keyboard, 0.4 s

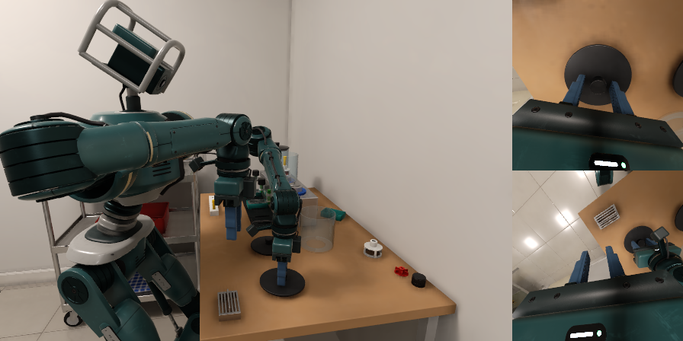R -46 274 566, 0 100 0, 16 0 99, 30. L 72 474 703, -1 100 0, 18 0 98, 46. Base. Camera 504, 0 25 97, 100 0 0

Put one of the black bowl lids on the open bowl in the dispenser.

L> f1 x28
